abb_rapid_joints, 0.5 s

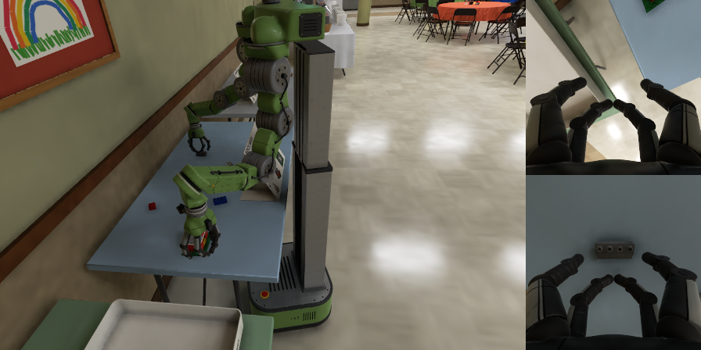R joints 45 17 32 24 155 88 -57, 426 -539 806, 0 0 -100, -97 23 0, 82, tips 18 -50 146, 18 49 147, -18 8 146, -18 -8 146. L joints 47 -11 37 90 110 159 108, 335 462 976, 0 0 -100, -72 -69 0, 76, tips 18 46 147, 18 -46 146, -18 -8 147, -18 8 147. Torso joints 834. Base. Camera 205 1171 1680, -8 -84 -54, -99 13 -6
T_ROB_R: MoveAbsJ [44.8,17.3,32.2,24.3,154.6,87.6,-57.4], vmax, fine, tool0;
T_ROB_R: g_MoveTo 82.5;
T_ROB_R: Set_thumb [18.5,-49.6,146.3];
T_ROB_R: Set_index [18.4,48.9,146.8];
T_ROB_R: Set_middle [-18.4,8.1,146.4];
T_ROB_R: Set_ring [-18.4,-8.1,146.3];
T_ROB_L: MoveAbsJ [46.5,-10.5,37.3,90.2,110.3,159.5,107.5], vmax, fine, tool0;
T_ROB_L: g_MoveTo 76.4;
T_ROB_L: Set_thumb [18.1,46.2,146.7];
T_ROB_L: Set_index [18.4,-46.2,146.4];
T_ROB_L: Set_middle [-18.4,-8.0,146.6];
T_ROB_L: Set_ring [-18.4,7.6,146.9];
Set_torso [834.1];
Set_base [0.0,0.0,0.0];

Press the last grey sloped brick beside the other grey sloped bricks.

T_ROB_R: MoveAbsJ [44.8,20.0,27.9,23.2,155.8,84.3,-55.1], vmax, fine, tool0;
T_ROB_R: g_MoveTo 70.7;
T_ROB_R: Set_thumb [18.5,-42.6,146.3];
T_ROB_R: Set_index [18.4,43.9,146.8];
T_ROB_R: Set_middle [-18.4,4.1,146.4];
T_ROB_R: Set_ring [-18.4,-4.1,146.3];
T_ROB_L: Set_thumb [18.1,46.1,146.7];
T_ROB_L: Set_index [18.4,-45.9,147.0];
T_ROB_L: Set_middle [-18.4,-7.9,146.5];
T_ROB_L: Set_ring [-18.4,7.5,146.8];
Set_base [-0.1,0.0,0.0];
